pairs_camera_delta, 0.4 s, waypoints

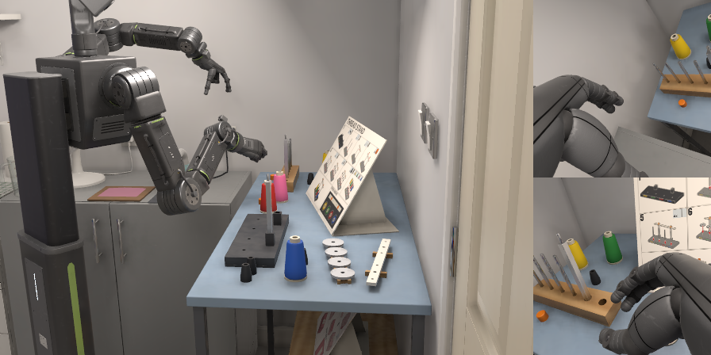R -44 -76 2018, 3 39 92, 100 -3 -2, 27, tips 13 20 104, 20 59 105, 5 59 105, -9 34 55, -18 32 50. L -171 -302 2128, 3 97 25, -72 19 -66, 81, tips 13 11 103, 20 -89 104, 5 -90 105, -8 -34 55, -18 -32 50. Base. Camera 1449, -3 -97 -25

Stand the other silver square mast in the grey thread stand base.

R: position x=+2 y=+0 z=-2 rotation rx=+0.2 ry=+0.6 rz=+0.2 grip=+1 thumb thumb_x=+0 thumb_y=+0 thumb_z=+0 index index_x=+0 index_y=+0 index_z=+1 middle middle_x=+0 middle_y=+0 middle_z=+0 ring ring_x=+0 ring_y=+0 ring_z=+0 little little_x=+0 little_y=+0 little_z=+0 | L: position x=+2 y=+0 z=-2 rotation rx=+0.1 ry=+0.0 rz=+0.1 thumb thumb_x=+0 thumb_y=+0 thumb_z=+0 index index_x=+0 index_y=+0 index_z=+0 middle middle_x=+0 middle_y=+0 middle_z=+0 ring ring_x=+0 ring_y=+1 ring_z=+1 little little_x=+0 little_y=+0 little_z=+0 | base forward=+40 left=-8 turn_left=-7.4
